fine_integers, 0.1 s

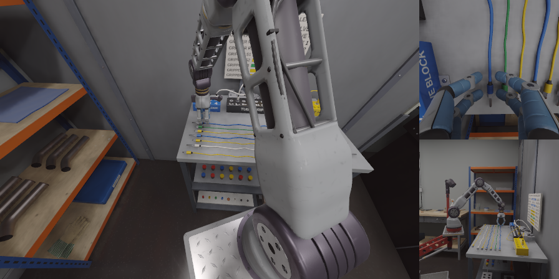R 842 18 34, -1 -3 -100, -93 37 0, 21, tips 18 -19 146, 18 19 146, -18 20 146, -18 -19 146. Camera 287 166 500, 64 -20 -74, -30 -95 0
84207,1834,3392,17526,-25721,352,2136,1849,-1885,14625,1842,1851,14648,-1842,2000,14605,-1842,-1945,14618

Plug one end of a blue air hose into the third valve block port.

84319,1799,2322,17531,-25740,372,1917,1849,-1852,14673,1842,1805,14680,-1842,1836,14640,-1842,-1898,14652
